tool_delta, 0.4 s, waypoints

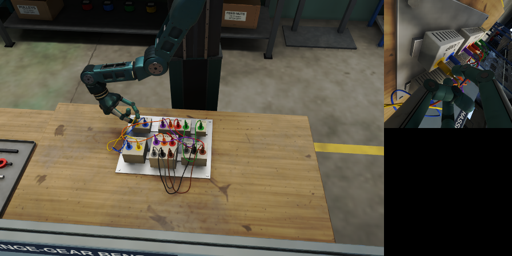R -239 949 823, 80 49 -36, 49 -87 -9, 25, tips 0 30 105, 14 8 152, -14 8 152. Base. Camera 1866, 0 77 63, 100 0 0

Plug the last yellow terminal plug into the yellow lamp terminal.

R502497467500500500499t500500501i500500500m501499499
